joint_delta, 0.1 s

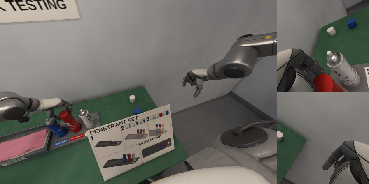R joints 33 132 -48 133 -95 30 -134, 394 -430 322, 0 0 -100, 99 -12 0, 48, tips 11 7 134, 16 95 136, 7 47 80, -11 43 71. L joints 77 76 -94 117 91 -28 -7, 597 247 176, 1 0 -100, -49 87 0, 43, tips 14 -21 134, 25 -81 135, 6 -80 135, -11 -75 132. Torso joints 832. Base. Head -22 44. Camera 130 -31 685, 67 -27 -70, -37 -93 0

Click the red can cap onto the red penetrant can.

R499497504498501505500499t500501500r500500500 L503492479492495514500485t500468491i498520496m500509497r500500500 T499 B500500500
